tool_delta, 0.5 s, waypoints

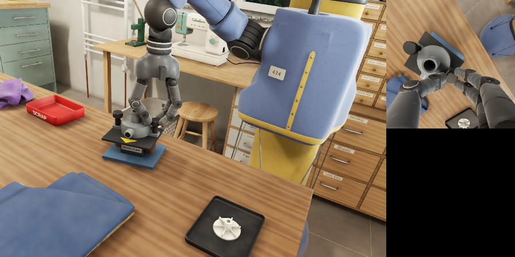R -64 352 714, 0 100 1, 93 0 36, 15, tips 0 -19 176, 15 18 178, -15 18 178. Camera 1285, 5 46 88, 99 -11 0

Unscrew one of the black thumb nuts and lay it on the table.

R499501499500500443485t500515494i500489496m500488495
